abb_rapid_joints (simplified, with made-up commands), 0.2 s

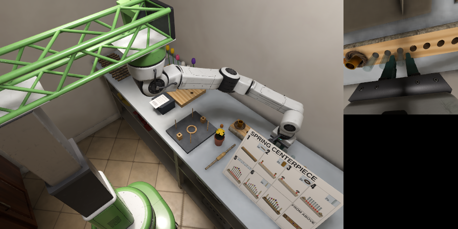R joints 11 68 92 55 -69 -74 -69, 768 -401 102, 7 1 -100, 0 100 1, 28. Torso joints 603. Base. Camera 50 -551 1057, 35 55 -76, 79 -61 -8
MoveAbsJ [10.6,67.8,92.4,54.9,-68.5,-74.4,-69.1], v10, fine, tool0;
g_MoveTo 28.2;
Set_torso [603.3];
Set_base [0.0,0.0,0.0];

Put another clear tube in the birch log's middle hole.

MoveAbsJ [10.4,68.0,92.4,55.5,-68.5,-74.7,-69.5], v20, fine, tool0;
g_MoveTo 35.2;
Set_base [0.0,0.1,0.0];
